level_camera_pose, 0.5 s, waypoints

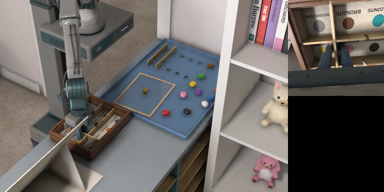R -230 1264 1247, 0 100 0, 54 0 84, 18. Base. Camera 1291, 0 65 76, 100 0 0
R443816562500600500554500584018 B500500500

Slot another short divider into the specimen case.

R443811562500600500554500584018
